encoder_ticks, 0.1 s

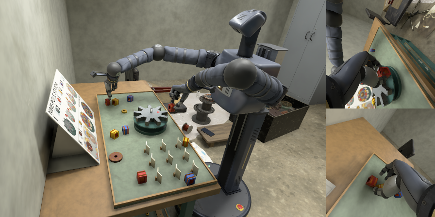R joints 93 27 -104 58 -113 98 -62, 667 -327 73, 0 0 -100, 4 -100 0, 27, tips 15 18 124, 15 75 125, 6 44 75, -10 40 66, -21 39 60. L joints 116 22 -112 135 51 -44 38, 374 -47 128, 46 1 -89, -2 100 1, 14, tips 15 -27 124, 15 -69 125, 6 -45 63, -10 -42 56, -22 -42 51. Torso joints 624. Base. Camera 795 808 628, -34 -81 -48, -93 34 9
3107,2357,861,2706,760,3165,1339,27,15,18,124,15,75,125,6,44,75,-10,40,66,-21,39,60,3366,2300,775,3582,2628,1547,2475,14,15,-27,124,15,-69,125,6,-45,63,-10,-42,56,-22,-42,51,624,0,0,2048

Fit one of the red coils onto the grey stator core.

3108,2358,862,2709,760,3167,1340,26,15,18,124,15,75,125,6,44,75,-10,41,66,-21,39,60,3324,2299,753,3577,2572,1559,2471,0,17,-46,119,18,-49,119,6,-45,63,-10,-41,57,-21,-41,51,624,0,0,2048
